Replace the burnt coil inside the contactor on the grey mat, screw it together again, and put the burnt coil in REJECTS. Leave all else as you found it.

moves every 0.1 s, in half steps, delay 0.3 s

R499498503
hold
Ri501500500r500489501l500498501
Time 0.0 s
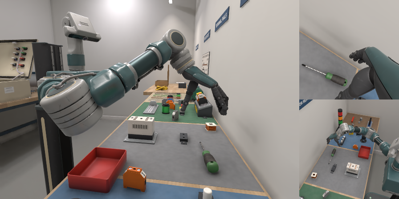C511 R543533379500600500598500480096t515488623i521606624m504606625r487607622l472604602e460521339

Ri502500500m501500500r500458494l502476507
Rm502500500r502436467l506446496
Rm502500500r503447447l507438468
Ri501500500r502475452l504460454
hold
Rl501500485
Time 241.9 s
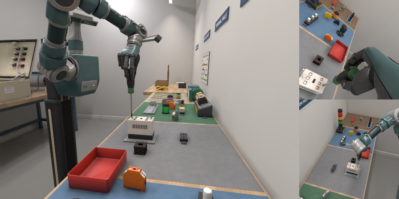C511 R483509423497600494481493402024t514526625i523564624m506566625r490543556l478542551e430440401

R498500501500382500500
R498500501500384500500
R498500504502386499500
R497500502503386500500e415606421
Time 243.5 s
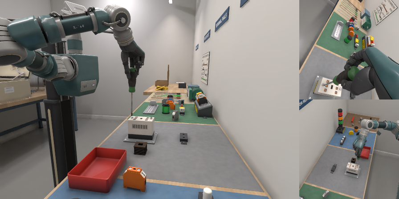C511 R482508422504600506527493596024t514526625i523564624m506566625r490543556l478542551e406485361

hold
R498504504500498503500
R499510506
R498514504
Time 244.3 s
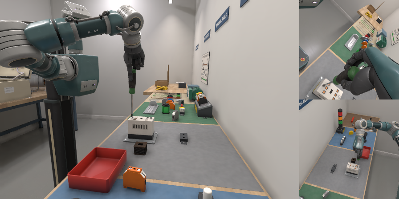C511 R482510423501600508503492600024t514526625i523564624m506566625r490543556l478542551e414487363

R498508504498600501500e427498490
R500508503500600500500e439492496
R498508504500594500500e456490498
R500506503500560500500
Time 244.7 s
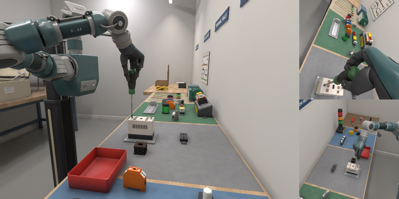C511 R482510423504600506551493585024t514526625i523563624m506567625r490543556l478542551e404488361

R500506503500526500500
hold
Rt506525492m500486495
R497506502498502501500
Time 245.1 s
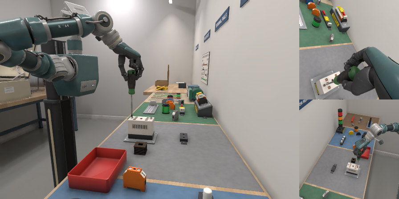C511 R482510423507600503587492548024t511526624i523563624m506567625r490543556l478542551e396485360

R498506504498516501500
R498508504498532501500
R498508504498540501500t507525492
R497506502500542500500
R498506501500542500500
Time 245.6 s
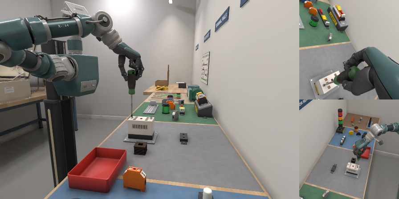C511 R482510423507600503589492544024t511526624i523563624m507567625r490543556l478542551e396485360

R498506501500542503500
R498506504500542503500t509525492
R498506504498542501500e519476508
R498506504498532501500
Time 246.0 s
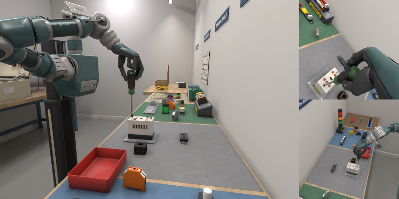C511 R482510423508600501598492518024t511526624i523563624m507567625r490543556l478542551e397483361

R500506503500522500500t511526492
R498498501500500500500
hold
hold
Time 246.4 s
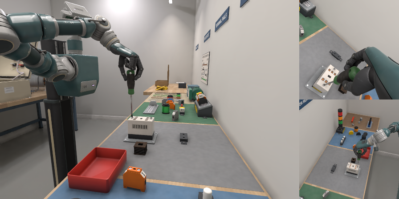C511 R482510423508600499599492492024t511526624i523562624m507567625r490543556l478542551e401478363

R498500504
Rt511526492
hold
R500496503
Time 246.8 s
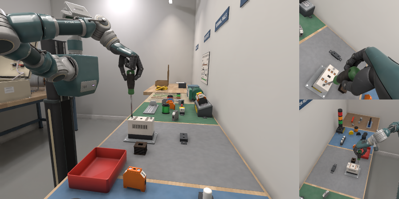C511 R482510423508600499599492493024t512526624i523562624m507567625r490543556l478542551e401478363

R500490503
R500486503t512527491
R500484503
R508482501500478500500
